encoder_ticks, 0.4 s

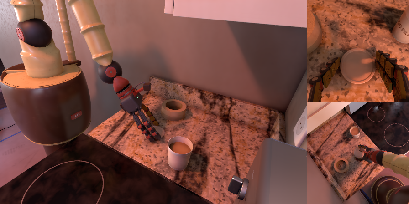R joints 1 3 62 91 127 16 26, 630 52 23, 55 21 -80, 46 -88 9, 85. Torso joints 308. Camera 903 -422 474, -44 74 -51, 85 53 3
2060,2081,2751,3078,3491,2230,2344,85,308

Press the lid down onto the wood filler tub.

2060,2077,2723,3101,3470,2225,2365,66,308
